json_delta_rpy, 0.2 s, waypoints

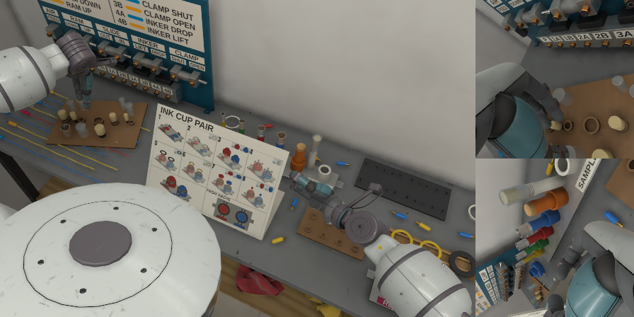R 631 4 190, -2 97 26, 45 24 -86, 11, tips 24 36 133, 26 80 136, 9 55 93. L 547 720 154, -23 -1 -97, -48 -87 13, 34, tips 21 -31 153, 34 -85 155, 9 -85 154. Base. Camera 40 -209 1059, 51 33 -80, 55 -84 1

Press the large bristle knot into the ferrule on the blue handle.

{"right": {"position": {"x": -0.1, "y": 0.8, "z": 0.3}, "rotation": {"roll": 0.0, "pitch": 0.2, "yaw": 0.0}, "thumb": {"thumb_x": 0.1, "thumb_y": 0.7, "thumb_z": 0.0}, "index": {"index_x": 0.0, "index_y": 0.0, "index_z": -0.1}, "middle": {"middle_x": 0.0, "middle_y": 0.0, "middle_z": 0.1}}, "left": {"position": {"x": -38.2, "y": 94.6, "z": -20.0}, "rotation": {"roll": 0.8, "pitch": -10.6, "yaw": 6.1}, "grip": 0.29, "thumb": {"thumb_x": 0.2, "thumb_y": 0.5, "thumb_z": 0.0}, "index": {"index_x": 0.7, "index_y": -0.7, "index_z": 0.0}, "middle": {"middle_x": -0.2, "middle_y": -0.3, "middle_z": 0.0}}}
